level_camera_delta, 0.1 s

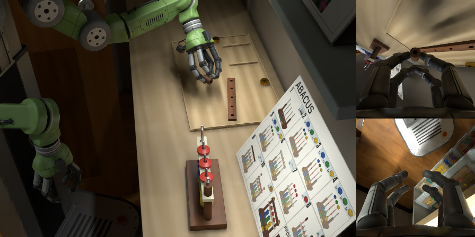R -338 940 800, 0 100 0, 69 0 72, 30, tips 18 -23 146, 18 23 147, -18 23 147, -18 -23 147. L 70 883 1194, 33 69 -64, 66 32 68, 14, tips 18 14 146, 18 -17 146, -18 -8 147, -18 4 147. Base. Camera 982, -2 66 75, 100 4 0

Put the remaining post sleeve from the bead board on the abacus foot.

R500500500500500500501t500499500i500501500m500501500r500499500 L496479469488479527486t500492497i500512496m500513494r500488494
